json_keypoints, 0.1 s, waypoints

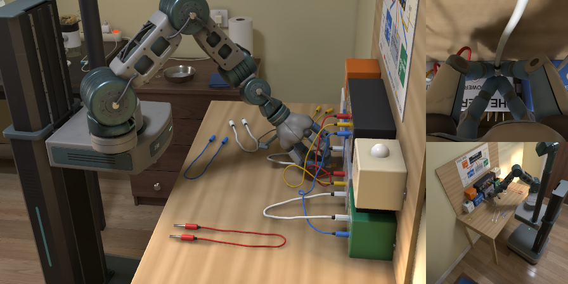R 616 58 829, 71 2 -71, 48 72 50, 7, tips 0 -16 155, 19 0 156, 0 9 152, -8 0 152. Base. Camera 676 -1212 1551, -24 85 -47, 97 25 -5
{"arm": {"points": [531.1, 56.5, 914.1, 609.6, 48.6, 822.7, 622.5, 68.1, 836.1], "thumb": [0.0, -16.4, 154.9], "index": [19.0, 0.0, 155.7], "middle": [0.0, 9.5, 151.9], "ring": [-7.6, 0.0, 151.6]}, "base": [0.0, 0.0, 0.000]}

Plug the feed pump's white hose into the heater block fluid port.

{"arm": {"points": [538.9, 53.3, 916.0, 619.2, 52.2, 826.3, 628.0, 67.2, 836.3], "thumb": [0.0, 9.8, 137.4], "index": [-21.1, 0.0, 124.6], "middle": [0.0, -20.4, 127.0], "ring": [22.1, 0.0, 126.8]}, "base": [0.3, 0.0, 0.000]}
